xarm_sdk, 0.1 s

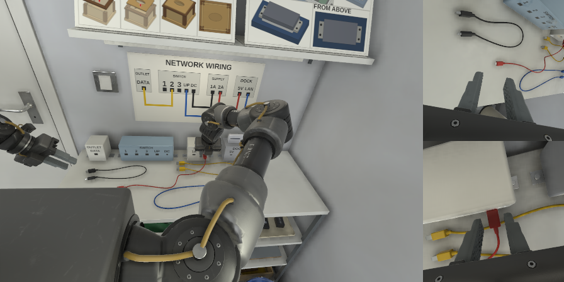R 678 -352 61, 39 1 -92, 1 -100 0, 31. L 506 141 155, 28 -55 -79, 0 -82 58, 31. Base. Camera -46 -238 654, 81 -15 -57, -11 -99 11
right.set_servo_cartesian([678.4, -351.6, 60.8, 180.0, -23.0, 0.8])
right.set_gripper_position(240)
left.set_servo_cartesian([505.7, 140.9, 155.2, 143.8, -12.9, 9.6])
left.set_gripper_position(241)
base.move(0.0, 0.0, 0.0)

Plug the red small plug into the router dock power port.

right.set_servo_cartesian([661.5, -331.0, 83.7, 180.0, -23.0, 6.4])
left.set_servo_cartesian([505.1, 141.0, 155.6, 143.8, -12.9, 9.6])
